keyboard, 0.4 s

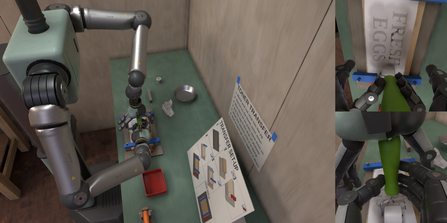R -169 989 794, -16 30 94, 99 3 16, 14, tips 0 -16 144, 23 18 146, 0 16 146, -23 16 146. L -174 1005 816, 0 100 -1, 98 0 21, 120, tips 0 69 145, 23 -101 131, 0 -68 147, -23 -102 129. Base. Camera 1108, -2 74 67, 100 2 0

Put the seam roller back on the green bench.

R> d1 s1 x14 L> a6 r42 w29 x1
